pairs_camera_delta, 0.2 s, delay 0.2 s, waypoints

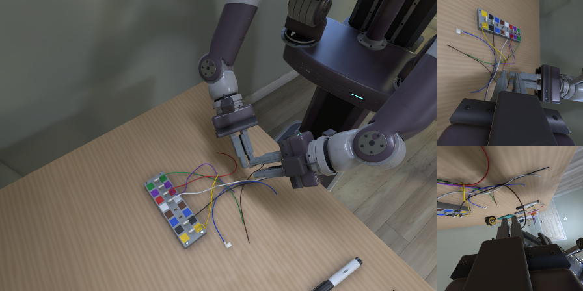R 67 36 592, 33 94 8, 94 -33 8, 9. L 87 46 545, -73 19 66, -32 -94 -8, 17. Camera 1423, -1 -54 -84

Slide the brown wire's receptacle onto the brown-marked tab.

R: rotation rx=-0.2 ry=-0.1 rz=+0.0 grip=-1 | L: position x=-6 y=-1 z=+3 grip=+4
